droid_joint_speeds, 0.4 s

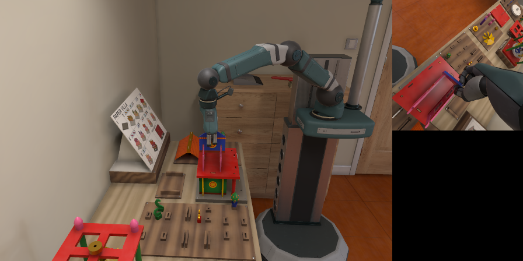R joints 61 47 58 75 -63, 333 -533 260, -60 -3 -80, 80 4 -60, 0, tips 19 58 116, 23 65 94, 5 67 99. Torso joints 636. Base. Camera 1347 -526 745, -91 -6 -42, -6 100 -1

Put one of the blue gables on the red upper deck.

[0.00, 0.04, 0.03, -0.06, 0.04, 1.00, 0.000, 0.000, 0.000, 0.000, 0.000, 0.000, 0.000, 0.000, 0.000, 0.000, 0.000, 0.000, 0.000]
